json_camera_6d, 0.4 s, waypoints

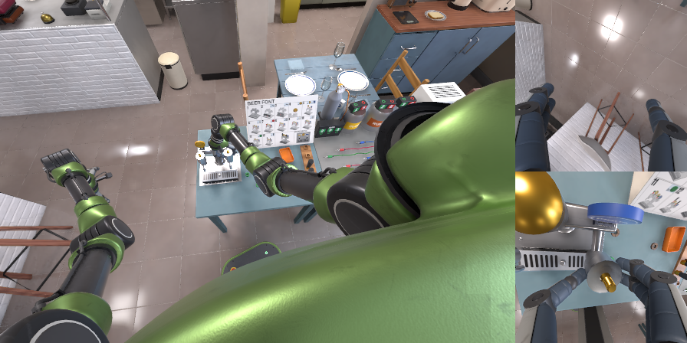R -156 -92 998, 24 36 90, 91 -40 -8, 39, tips 0 -28 144, 12 29 147, -12 28 147. L -688 60 833, -35 10 93, 36 93 3, 126, tips 0 75 145, 12 -74 147, -12 -74 147. Base. Head -27 63. Camera 1816, 0 -45 -89
{"right": {"position": [-0.156, -0.092, 0.998], "rotation": [-0.331, -0.843, 0.424, 0.913, -0.399, -0.080], "gripper": 0.039, "thumb": [0.000, -0.028, 0.144], "index": [0.012, 0.029, 0.147], "middle": [-0.012, 0.028, 0.147]}, "left": {"position": [-0.688, 0.060, 0.833], "rotation": [0.864, -0.350, 0.362, 0.364, 0.931, 0.032], "gripper": 0.126, "thumb": [0.000, 0.075, 0.145], "index": [0.012, -0.074, 0.147], "middle": [-0.012, -0.074, 0.147]}, "base": [0.000, 0.000, 0.000], "head": [-0.464, 1.100]}

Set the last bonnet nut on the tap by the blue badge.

{"right": {"position": [-0.157, -0.095, 1.000], "rotation": [0.377, -0.827, 0.417, 0.897, 0.214, -0.387], "gripper": 0.024, "thumb": [0.000, -0.014, 0.141], "index": [0.012, 0.015, 0.143], "middle": [-0.012, 0.014, 0.143]}, "left": {"position": [-0.688, 0.060, 0.833], "rotation": [0.864, -0.350, 0.362, 0.364, 0.931, 0.033], "gripper": 0.126, "thumb": [0.000, 0.075, 0.145], "index": [0.012, -0.074, 0.147], "middle": [-0.012, -0.074, 0.147]}, "base": [0.000, 0.000, 0.000], "head": [-0.467, 1.100]}
